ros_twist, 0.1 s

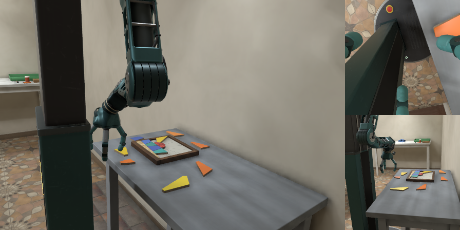R 35 155 870, -5 3 -100, 67 -74 -6, 102, tips 0 -64 153, 49 28 152, -49 28 153. Base. Camera -176 -701 1230, 47 84 -25, 88 -48 4

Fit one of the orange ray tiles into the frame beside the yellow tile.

twist: {linear: {x: 0.050, y: 0.024, z: 0.011}, angular: {x: 0.10, y: -0.06, z: 0.00}}
gripper: {position: 0.083}
thumb: {thumb_x: 0.000, thumb_y: 0.033, thumb_z: 0.000}
index: {index_x: -0.017, index_y: -0.016, index_z: 0.000}
middle: {middle_x: 0.030, middle_y: -0.017, middle_z: 0.000}
cmd_vel: {linear: {x: 0.000, y: 0.000}, angular: {z: 0.00}}
